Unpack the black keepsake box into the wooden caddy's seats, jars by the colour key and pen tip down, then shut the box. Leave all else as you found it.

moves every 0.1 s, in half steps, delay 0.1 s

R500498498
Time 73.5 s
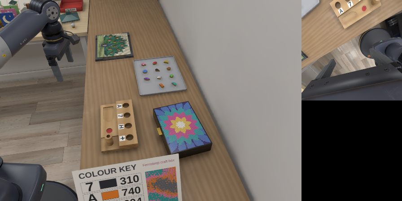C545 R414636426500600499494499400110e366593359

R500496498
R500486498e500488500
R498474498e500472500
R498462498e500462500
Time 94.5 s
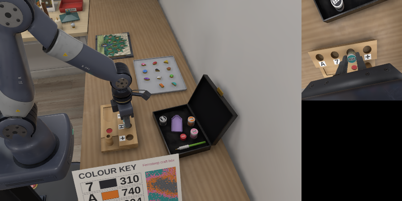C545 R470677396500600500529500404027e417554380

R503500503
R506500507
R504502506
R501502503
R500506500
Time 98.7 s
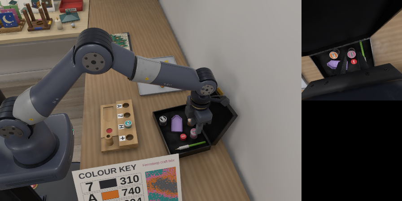C545 R536678388500600500529500404035e459584379

R498510499498500499500
R497520501
R497526501
R498524499
R496522499
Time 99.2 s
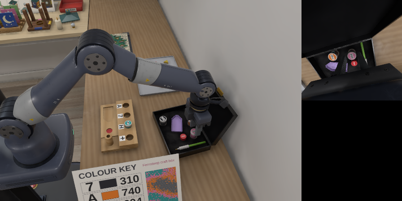C545 R536682388500600500529500404035e461586380

R498516499
R498508499
hold
hold
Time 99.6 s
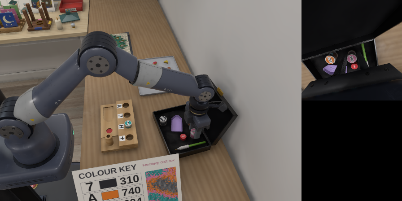C545 R536685388500600500529500404035e461587380

R500498500500500500489
hold
hold
hold
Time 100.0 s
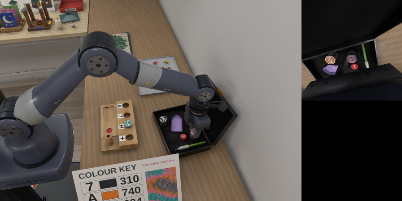C545 R536685388500600500529500404027e461587380

hold
R499498497500500500496
hold
R498498499
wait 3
R498482499
R494466498
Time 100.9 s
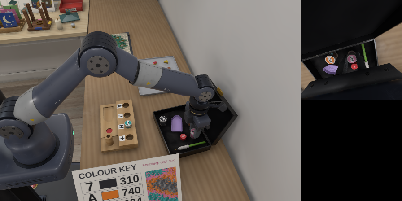C545 R536685388500600499529500404027e461586380

R477458498
R455458495
R425462495
R405472491
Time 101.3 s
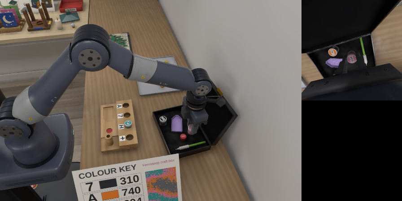C545 R529676388500600500529499404027e453576379

R395480490
R393488489499502502500
R390492490
R390494490
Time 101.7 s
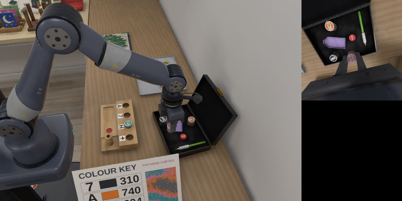C545 R507673386500600499529499404027e436563377

R391498488
R394502487
R404504489
R417510492
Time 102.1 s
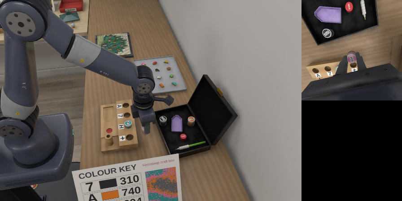C545 R483673384500600499529499404027e421555376

R445518494
R472522496
R491516496
R498506499
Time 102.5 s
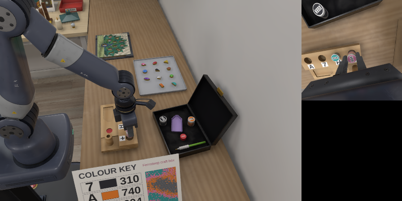C545 R473677383500600499529499404027e419554376

hold
hold
hold
R498502499
R498504499
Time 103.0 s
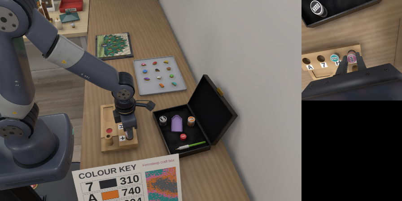C545 R473677383500600499529499404027e419554376

R498506499
R500510500
R500516500
R498522499
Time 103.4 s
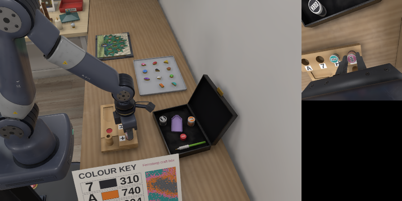C545 R473680383500600499529499404027e421555376

R498518499
R501512498
hold
hold
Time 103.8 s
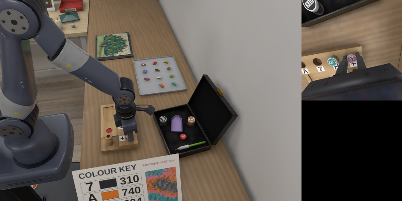C545 R473683383500600499529499404027e424556376

R498500499
hold
R498500499500500500515
R498500499500500500508
hold
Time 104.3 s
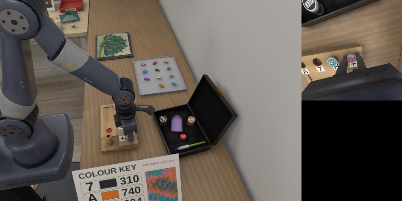C545 R473683383500600499529499404032e423556376

hold
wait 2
R500486500
R504472501
R523470507
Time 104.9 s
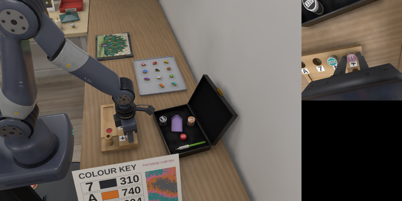C545 R473681383500600499529499404035e421555376

R546478515
R567486532
R582490544
R586492554
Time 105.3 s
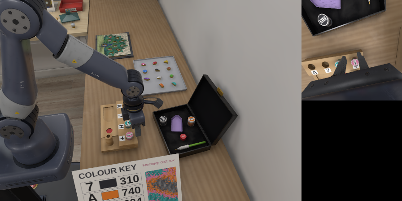C545 R485677388500600499529499404035e428559379

R584490560503498499500
R571492560
R557496552
R536508535
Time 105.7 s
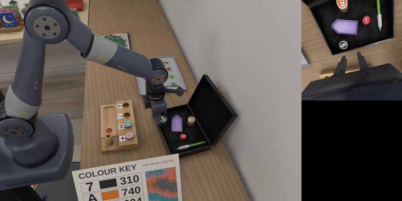C545 R502675401500600500529500404035e438565385

R517516517
R506512507
R502504501
hold
